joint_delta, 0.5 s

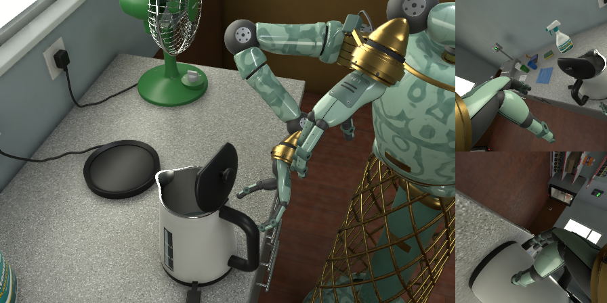R joints 102 44 33 140 -16 67 -145, 389 -138 79, 84 -30 -45, 22 95 -23, 65, tips 13 1 105, 18 79 105, 3 79 105. L joints 146 13 75 82 110 83 -115, 403 18 373, 0 0 -100, -100 0 0, 81, tips 13 10 103, 18 -89 104, 3 -89 105. Torso joints 786. Camera 771 279 789, -44 -57 -69, -78 62 -1

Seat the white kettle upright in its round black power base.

R314335563414338770448500t500499500i500499500m500500500 L501498501498501501500500
